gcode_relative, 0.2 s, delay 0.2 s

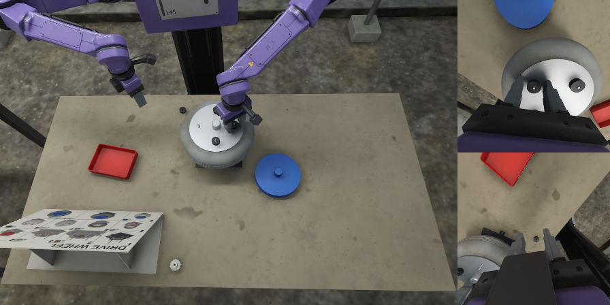R 386 -197 200, 0 0 -100, -84 -55 0, 40. L 505 108 165, 0 0 -100, 45 -89 0, 40. Base. Camera 968 67 957, -42 1 -91, 11 99 -3

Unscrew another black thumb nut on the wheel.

T2 G91 G1 X0.0 Y0.0 Z0.0 A0.0 B0.1 C-23.0 S40.2
